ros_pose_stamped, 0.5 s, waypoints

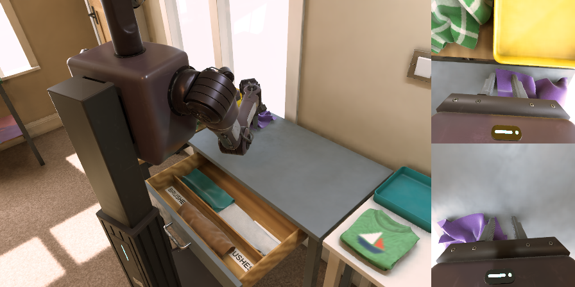R 573 -44 816, 3 -1 -100, -95 31 -3, 36. L 621 99 820, 3 -1 -100, 95 -31 4, 36. Base. Camera -446 -635 1613, 63 50 -59, 56 -82 -10
right_pose: {position: {x: 0.5733, y: -0.0438, z: 0.8159}, orientation: {x: -0.589, y: 0.808, z: -0.012, w: 0.009}}
right_gripper: {position: 0.0359}
left_pose: {position: {x: 0.6211, y: 0.0989, z: 0.8201}, orientation: {x: 0.809, y: 0.588, z: 0.010, w: 0.016}}
left_gripper: {position: 0.0356}
base: {forward: 0.0000, left: 0.0000, turn_left: 0.000}

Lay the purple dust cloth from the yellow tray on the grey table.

right_pose: {position: {x: 0.5771, y: -0.0444, z: 0.8155}, orientation: {x: -0.589, y: 0.808, z: -0.012, w: 0.009}}
left_pose: {position: {x: 0.6205, y: 0.0985, z: 0.8180}, orientation: {x: 0.809, y: 0.588, z: 0.010, w: 0.016}}
